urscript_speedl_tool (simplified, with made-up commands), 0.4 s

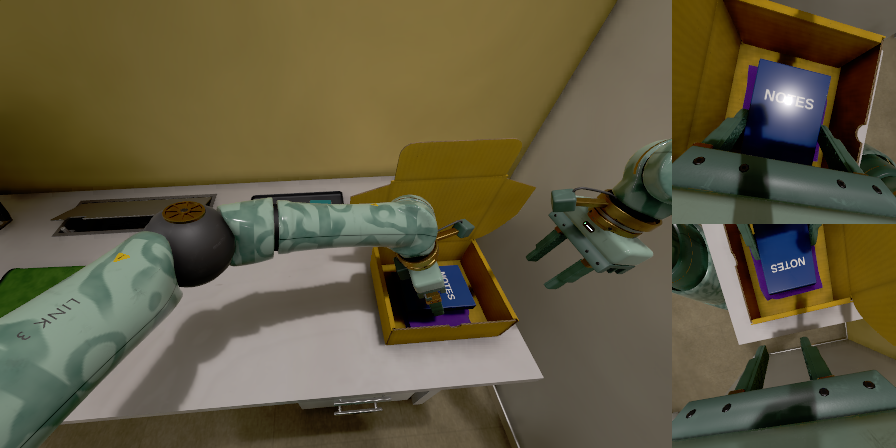R 360 394 252, -21 98 -2, -8 0 100, 45. L 189 489 271, 39 92 2, 7 -1 -100, 95. Base. Head -5 48. Camera 547, 0 74 67, 100 0 0

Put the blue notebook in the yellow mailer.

right: speedl(in_tool([0.000, 0.000, 0.000, 0.00, 0.00, 0.00]), a=5)
right: rq_move(151)
left: speedl(in_tool([-0.022, -0.001, 0.062, 0.00, 0.00, 0.00]), a=5)
left: rq_move(54)
set_base([0.000, 0.000, 0.000])
set_head([0.00, 0.00])
